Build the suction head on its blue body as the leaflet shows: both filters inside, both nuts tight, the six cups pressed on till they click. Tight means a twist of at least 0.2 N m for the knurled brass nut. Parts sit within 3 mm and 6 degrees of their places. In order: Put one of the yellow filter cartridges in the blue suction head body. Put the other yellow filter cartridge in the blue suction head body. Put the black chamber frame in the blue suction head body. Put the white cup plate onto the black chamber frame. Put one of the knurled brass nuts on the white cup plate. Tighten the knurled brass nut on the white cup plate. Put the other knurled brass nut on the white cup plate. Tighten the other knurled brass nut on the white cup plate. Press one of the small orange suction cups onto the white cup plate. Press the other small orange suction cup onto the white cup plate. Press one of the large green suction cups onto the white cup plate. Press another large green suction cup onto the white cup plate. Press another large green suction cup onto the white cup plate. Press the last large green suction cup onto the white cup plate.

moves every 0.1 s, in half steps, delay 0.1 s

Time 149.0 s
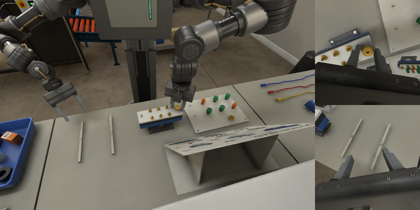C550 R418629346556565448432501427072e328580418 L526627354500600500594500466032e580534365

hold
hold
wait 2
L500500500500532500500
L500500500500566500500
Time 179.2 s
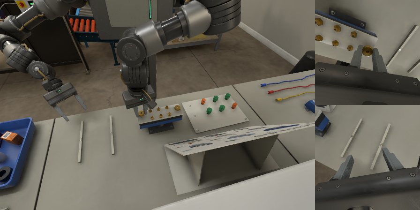C550 R418629346556565448432501427072e328580418 L488625344500600500408500461024e542531357

L502508501
L500506500
hold
L500504500
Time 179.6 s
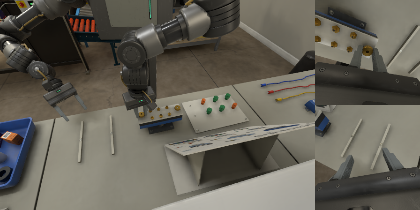C550 R418629346556565448432501427072e328580418 L488626344500600500408500461024e542532356

L500506500
L500508500
L500500500
hold
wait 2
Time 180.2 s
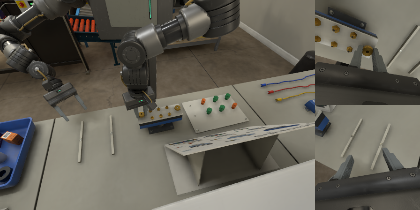C550 R418629346556565448432501427072e328580418 L488626344500600500408500461024e542532356

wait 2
L500500500500528500500
L500500500500560500500
L500500500500588500500
L500500500500600500500
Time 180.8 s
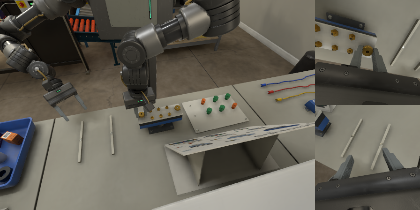C550 R418629346556565448432501427072e328580418 L488626344500600500402500478024e542531357

L500500500498608499500
L500500500498610499500e485474505
L500500500500612500500
L500500500500610500500
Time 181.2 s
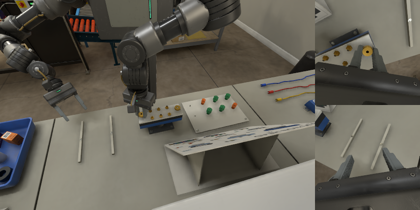C550 R418629346556565448432501427072e328580418 L488626344500600500411500546024e540527357

L500500500500610500500e484472506
L500500500500612500500
L500500500500610500500
L500500500500612500500
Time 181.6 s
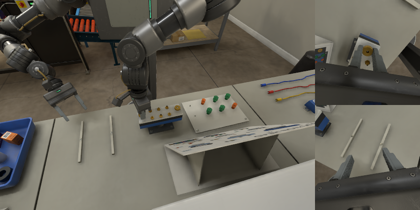C550 R418629346556565448432501427072e328580418 L488626344500600500465500594024e537522358

L500500500499612502500
L500500500499610502500e492490503
L500500500500610500500
L500500500498608499500
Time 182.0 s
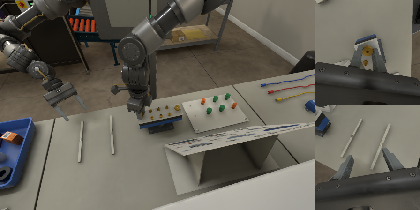C550 R418629346556565448432501427072e328580418 L488627344499600500538500592024e535518359

L500500500497600501500
L500500500500584500510
L500500500500552500500
hold
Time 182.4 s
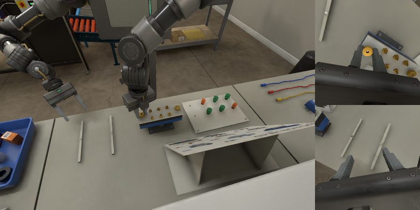C550 R418629346556565448432501427072e328580418 L488627344500600500587500549024e532515360

hold
L500500500500494500500
L500500500500468500500
L500500500500436500500
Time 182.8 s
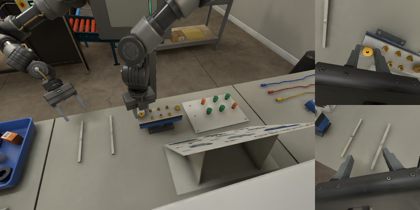C550 R418629346556565448432501427072e328580418 L488627344500600500591500542034e532515361

L503500499500408500500
L502500501500390500500
L500500500500380500500
L500500500500378500500
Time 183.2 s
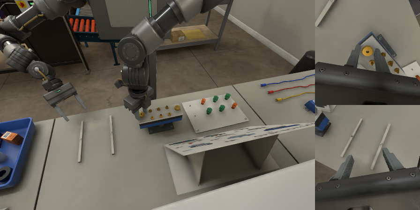C550 R418629346556565448432501427072e328580418 L488627344500600500556500583034e535519359

L500500500500378500500
L500500500500380500500
L500500500500380500500
L502500501500380500500e510522496
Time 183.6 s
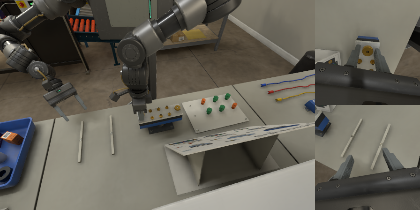C550 R418629346556565448432501427072e328580418 L488627344500600500478500598034e538524358

L502502501500378500500
L500500500500380500500
L500500500500380500500
L500500500500380500500
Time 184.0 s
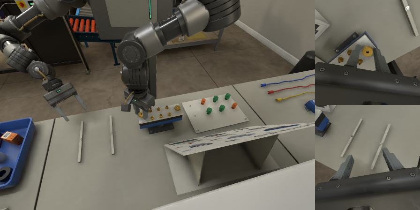C550 R418629346556565448432501427072e328580418 L488627344500600500414500551034e541529357

L500500500500378500500e505518498
L500500500500378500500e500500500
L500500500500380500500
L499500502500378500500e500496500
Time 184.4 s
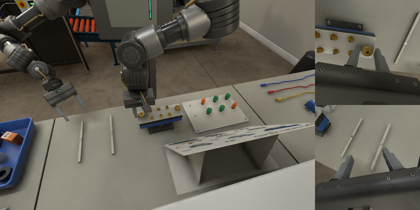C550 R418629345556565448432501427072e328580418 L488627344500600500404500473034e542533356

L500500500502378501500e500500500
L502500501502380501500e497492501
L502500501500380500500e500500500
L500498500500380500500e500502500
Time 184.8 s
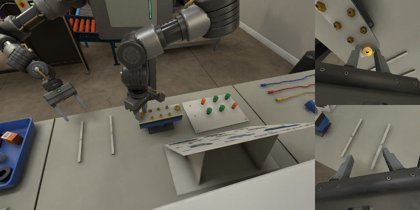C550 R418629346556565448432501427072e328580418 L488627344500600500454500411034e542533356

L500500500500380500500e500500500
L500500500502378501500
L500500500502378501500e500500500
L500500500500380500500e500498500
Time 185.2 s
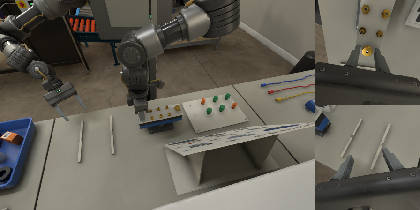C550 R418629346556565448432501427072e328580418 L488627344500600500532500405034e542533356

L500500500500394500500
L499500502500412500500
L502500501502444501500
hold
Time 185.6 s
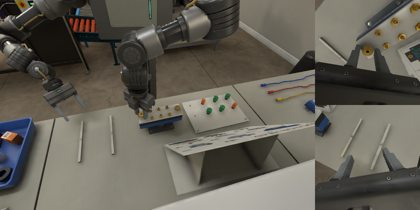C550 R418629346556565448432501427072e328580418 L488627344499600500587500450034e543535356

L502500501500496500500
L499500502500500500466
hold
hold
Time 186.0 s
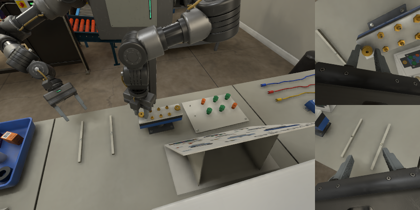C550 R418629346556565448432501427072e328580418 L488627344499600500592501460034e543535356

hold
hold
hold
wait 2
L500500500500532500500
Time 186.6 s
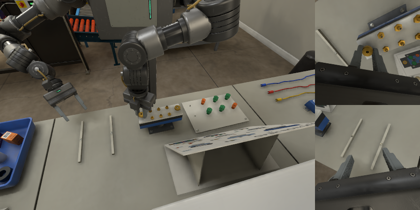C550 R418629346556565448432501427072e328580418 L488627344499600500592501460024e543535356

L500500500500566500500e493482501
L500500500498596499500
L500500500498610499500
L500500500500618500500e488474503
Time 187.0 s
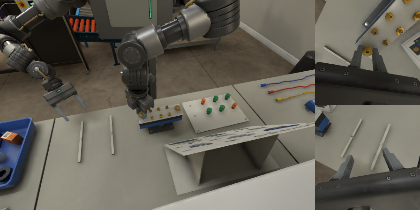C550 R418629346556565448432501427072e328580418 L488627344500600500564500423024e542533356

L500500500500622500500
L500500500500620500500e487468505
L500500500500620500500
L500500500497622501500
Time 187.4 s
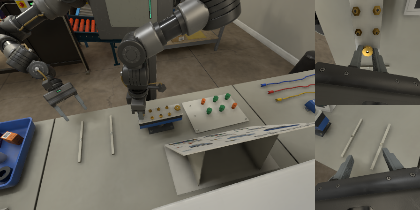C550 R418629346556565448432501427072e328580418 L488627344500600501490501401024e540528357

L500500500499622502500e484472506
L500500500500622500500
L500500500498620499500
L500500500498620499500
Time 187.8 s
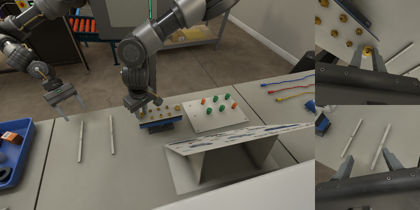C550 R418629346556565448432501427072e328580418 L488627344500600501420500439024e537522358

L500500500499620502500
L500500500499622502500e494488504
L500500500500622500500e500498500
L500500500500620500500
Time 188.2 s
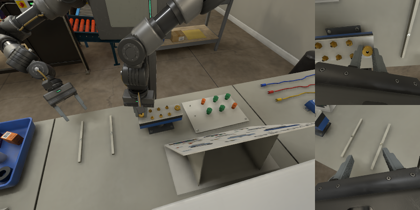C550 R418629346556565448432501427072e328580418 L488627344500600500400500506024e534518359

L500500500499620502500e503502499
L500500500499620502500e502498501
L500500500499622502500e507506499
L500500500500622500500e500500500
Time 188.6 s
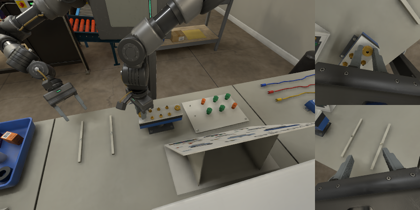C550 R418629346556565448432501427072e328580418 L488627344500600500443500582024e534518359

L500500500500622500500e503504499
L500500500500622500500
L500500500499620502500e503502499
L500500500499620502500e503500499
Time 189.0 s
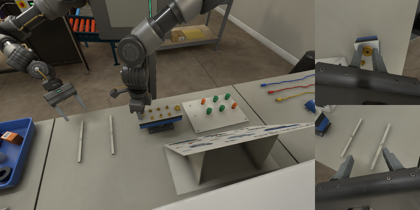C550 R418629346556565448432501427072e328580418 L488627344500600500521500598024e534518359

L500500500500618500500e505504498
L500500500500608500500e500502500
L500500500500592500510
L500500500500556500500
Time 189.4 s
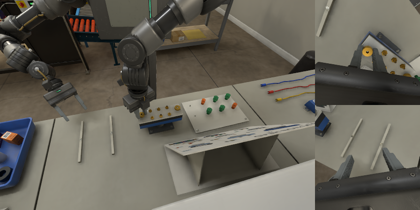C550 R418629346556565448432501427072e328580418 L488627344500600500582500557024e535519359

hold
hold
L500500500499494502500
L502500501499468502500
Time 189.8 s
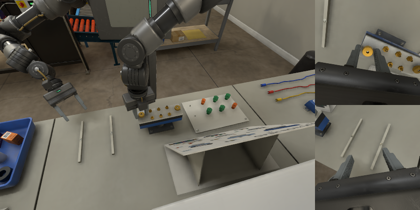C550 R418629346556565448432501427072e328580418 L487627344500600500590500543034e534518360

L502500501500436500500
L502500501501408498500
L498500499500390500500
L500500500500380500500
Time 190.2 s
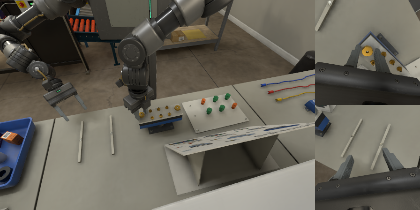C550 R418629346556565448432501427072e328580418 L488627344500600500563500578034e536520359

L500500500500380500500
L500500500500380500500
L500500500500378500500
L503500499500378500500
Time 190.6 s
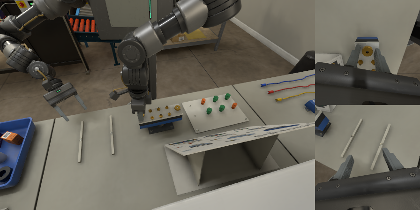C550 R418629346556565448432501427072e328580418 L488627344499600500487500599034e539526357

L502500501500380500500e508522497
L502500501500378500500
L500500500500380500500
L500500500502380501500e505520498
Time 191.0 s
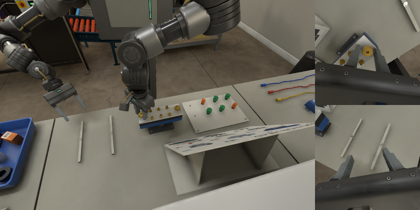C550 R418629346556565448432501427072e328580418 L488627344499600500419500558034e542531357

L500500500502378501500e498506499
L500500500500378500500
L499500502501378498500e496496500
L499502502501378498500e496498500
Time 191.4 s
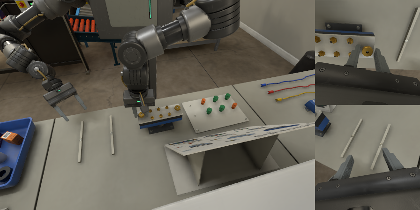C550 R418629345556565448432501427072e328580418 L488627344499600500402499481034e543533356

L500498500500380500500e497492501
L500500500500378500500e500498500
L503500499500380500500
L500500500502378501500e500500500
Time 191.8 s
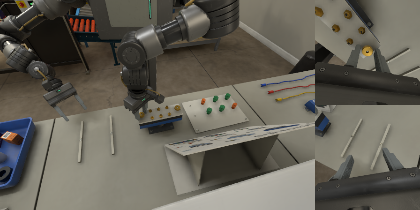C550 R418629345556565448432501427072e328580418 L488627344500600500446500416034e542533356

L500500500502380501500
L500498500500378500500e497492501
L502500501500378500500e502496501
L500498500500378500500
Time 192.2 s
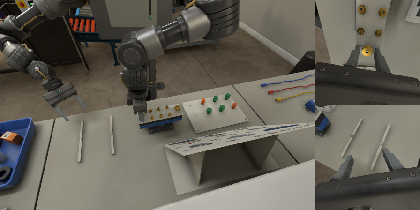C550 R418629346556565448432501427072e328580418 L488627344500600500524500403034e542534356

L500500500502382501500e500500500
L500500500502392501500
L500500500500412500500
L499500502500444500500
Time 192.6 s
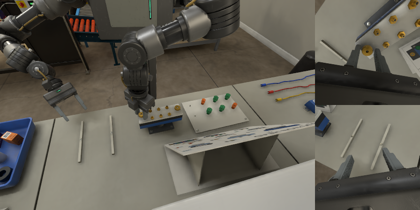C550 R418629345556565448432501427072e328580418 L488627344499600500580501439034e542533356

L500500500500476500500
hold
L502500501500500500466
hold
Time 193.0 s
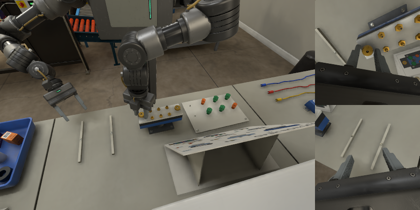C550 R418629346556565448432501427072e328580418 L488627344499600500592501461034e543535356

hold
hold
hold
hold
L500500500500532500500e493486501
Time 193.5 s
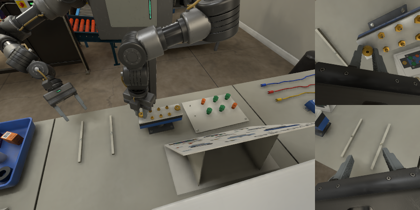C550 R418629346556565448432501427072e328580418 L488627344499600500592501461025e543535356

L500500500500566500500
L500500500500596500500
L500500500500612500500
L500500500500620500500e488474503
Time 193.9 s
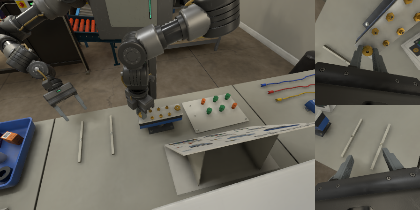C550 R418629346556565448432501427072e328580418 L488627344499600500566501424025e542532356

L500500500498620499500
L500500500498620499500e487468505
L500500500500622500500
L500500500499622502500
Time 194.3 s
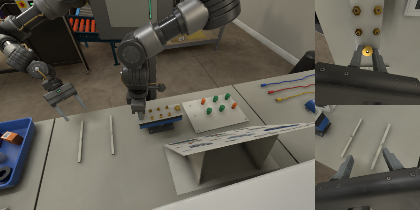C550 R418629346556565448432501427072e328580418 L488627344500600500491500400025e540528357

L500500500497622501500e484472506
L500500500497622501500
L500500500498622499500
L500500500500620500500e482474507
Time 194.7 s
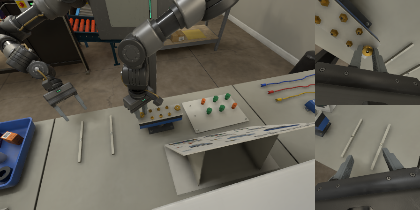C550 R418629346556565448432501427072e328580418 L488627344500600500421500438025e537522358

L500500500499622502500e491484505
L500500500499620502500
L500500500499620502500e503502499
L500500500499622502500
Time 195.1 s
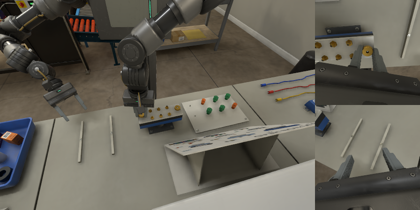C550 R418629346556565448432501427072e328580418 L488627344500600500401500515025e534519359

L500500500499622502500e505506498
L500500500499622502500
L500500500499620502500e507506499
L500500500499620502500
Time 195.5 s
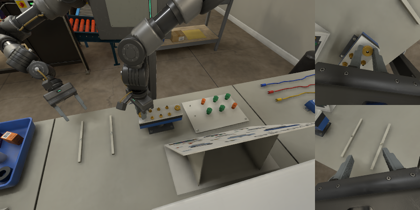C550 R418629346556565448432501427072e328580418 L488627344500600500443500582025e534518359

L500500500499622502500e505506498
L500500500500622500500
L500500500500622500500e505506498
L500500500499620502500
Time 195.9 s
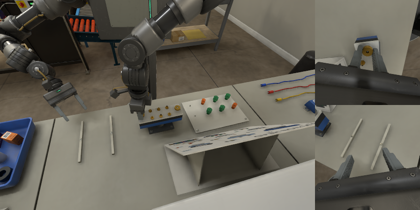C550 R418629345556565448432501427072e328580418 L488627344500600500520500598025e534518359

L500500500499620502500e505506498
L500500500499608502500
L500500500498590499510
L500500500498556499509
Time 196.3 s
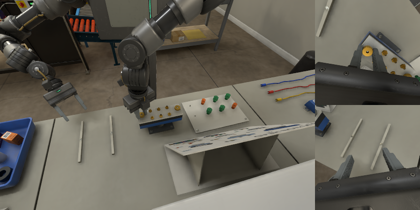C550 R418629345556565448432501427072e328580418 L488627344499600501582500557025e534518359

hold
hold
L500500500499494502500
L502500501500468500500
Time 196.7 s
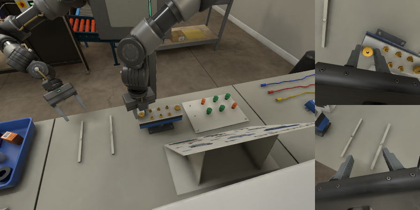C550 R418629345556565448432501427072e328580418 L488627344500600500591500542034e533517360

L502500501500436500500
L500500500500406500500
L500500500502390501500
L500500500502380501500
